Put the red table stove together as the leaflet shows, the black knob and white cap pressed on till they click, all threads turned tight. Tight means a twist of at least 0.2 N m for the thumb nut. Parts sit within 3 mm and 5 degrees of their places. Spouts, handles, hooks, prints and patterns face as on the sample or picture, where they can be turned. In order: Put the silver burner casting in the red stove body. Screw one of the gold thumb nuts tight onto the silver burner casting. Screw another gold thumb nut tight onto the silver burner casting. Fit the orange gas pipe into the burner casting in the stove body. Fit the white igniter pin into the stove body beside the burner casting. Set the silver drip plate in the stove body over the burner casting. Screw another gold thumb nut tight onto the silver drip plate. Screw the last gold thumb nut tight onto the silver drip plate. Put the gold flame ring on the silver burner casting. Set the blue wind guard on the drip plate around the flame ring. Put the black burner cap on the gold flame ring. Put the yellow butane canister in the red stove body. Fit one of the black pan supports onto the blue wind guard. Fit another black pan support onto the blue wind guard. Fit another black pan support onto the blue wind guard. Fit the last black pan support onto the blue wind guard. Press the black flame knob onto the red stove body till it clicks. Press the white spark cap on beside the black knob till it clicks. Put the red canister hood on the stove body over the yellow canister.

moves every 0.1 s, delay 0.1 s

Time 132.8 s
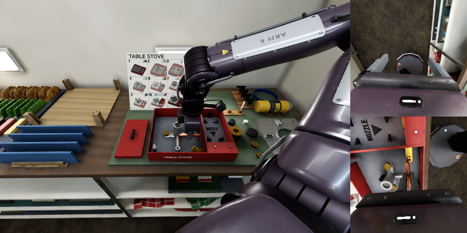C543 R512609333500600500500500400008e579509312 L365598223500600500516500599110e406507163 E464543

R499513498
hold
hold
hold
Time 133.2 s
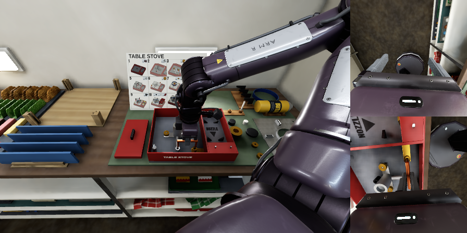C543 R511614332500600500500500400008e576510314 L365598223500600500516500599110e406507163 E464543

hold
hold
R501501500
R502501500
hold
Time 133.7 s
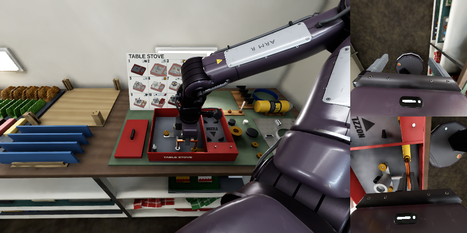C543 R511614332500600499500499400008e576510315 L365598223500600500516500599110e406507163 E464543

R501499500
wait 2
R501501499
R500503500501501500500
R500504500
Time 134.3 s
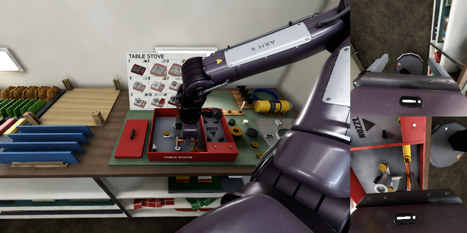C543 R511614332500600500500500400008e576511315 L365598223500600500516500599110e406507163 E464543

R500505500
R500505500
R501505500
R501505500
